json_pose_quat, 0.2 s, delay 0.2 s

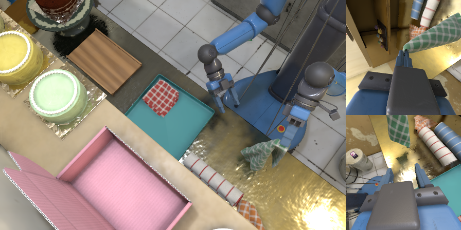R 448 -89 977, 27 79 -55, 96 -26 11, 60. L 495 147 1170, 76 26 -60, -62 0 -79, 3. Base. Camera 863 78 2078, -20 -26 -94, -69 73 -5
{"right": {"position": [0.448, -0.089, 0.977], "rotation": [0.249, -0.683, -0.557, -0.401], "gripper": 0.060}, "left": {"position": [0.495, 0.147, 1.170], "rotation": [0.390, -0.670, 0.591, -0.223], "gripper": 0.003}, "base": [0.000, 0.000, 0.000]}

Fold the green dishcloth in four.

{"right": {"position": [0.448, -0.089, 0.976]}, "left": {"position": [0.496, 0.146, 1.171], "rotation": [0.379, -0.703, 0.549, -0.246], "gripper": 0.004}}
